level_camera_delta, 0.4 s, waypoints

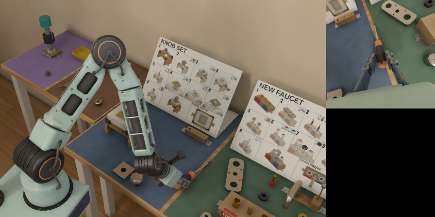R 77 1120 874, 41 82 41, 70 1 -71, 32. Base. Camera 1963, 1 66 75, 100 -1 0

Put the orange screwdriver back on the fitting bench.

R499506498499500501468
